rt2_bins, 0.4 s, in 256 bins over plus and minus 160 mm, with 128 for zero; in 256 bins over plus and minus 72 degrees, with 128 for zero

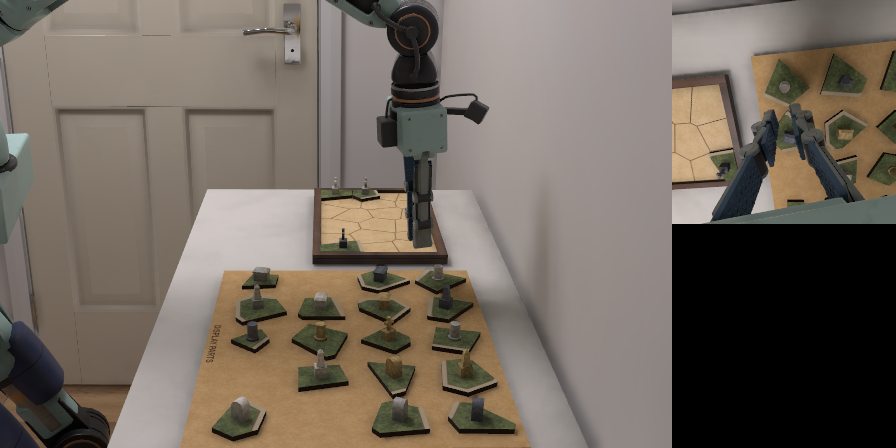R 652 -127 93, 7 1 -100, 0 -100 -1, 19. Base. Camera 331 -1270 553, 16 92 -36, 99 -17 1

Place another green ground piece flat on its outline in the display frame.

0 127 36 127 128 126 89 221 128 128 128
